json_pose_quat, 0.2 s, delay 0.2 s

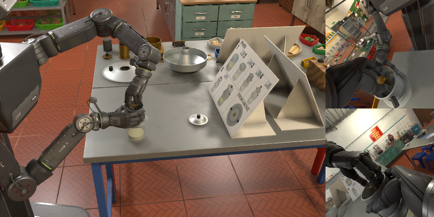R 481 133 141, 41 91 -12, 91 -41 0, 72, tips 13 -4 104, 17 81 105, 3 81 105, -11 80 102, -23 78 90. L 481 135 160, 0 2 -100, 42 91 1, 19, tips 12 -23 105, 21 -55 105, 6 -55 105, -8 -34 48, -18 -34 44. Base. Camera 726 -898 836, -11 83 -55, 99 13 0
{"right": {"position": [0.481, 0.133, 0.141], "rotation": [0.359, -0.628, -0.407, -0.557], "gripper": 0.072, "thumb": [0.013, -0.004, 0.104], "index": [0.017, 0.081, 0.105], "middle": [0.003, 0.081, 0.105], "ring": [-0.011, 0.080, 0.102], "little": [-0.023, 0.078, 0.090]}, "left": {"position": [0.481, 0.135, 0.160], "rotation": [0.002, -0.218, -0.976, -0.008], "gripper": 0.019, "thumb": [0.012, -0.023, 0.105], "index": [0.021, -0.055, 0.105], "middle": [0.006, -0.055, 0.105], "ring": [-0.008, -0.034, 0.048], "little": [-0.018, -0.034, 0.044]}, "base": [0.000, 0.000, 0.000]}

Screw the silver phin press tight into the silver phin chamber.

{"right": {"position": [0.481, 0.133, 0.140], "rotation": [0.359, -0.629, -0.407, -0.556], "gripper": 0.057, "thumb": [0.013, 0.025, 0.104], "index": [0.016, 0.067, 0.106], "middle": [0.003, 0.073, 0.105], "ring": [-0.011, 0.076, 0.102]}, "left": {"position": [0.480, 0.135, 0.161], "rotation": [0.000, 0.278, -0.960, -0.004], "gripper": 0.027, "thumb": [0.013, -0.019, 0.105], "index": [0.021, -0.059, 0.105], "middle": [0.006, -0.058, 0.105], "ring": [-0.008, -0.034, 0.049], "little": [-0.018, -0.034, 0.045]}}
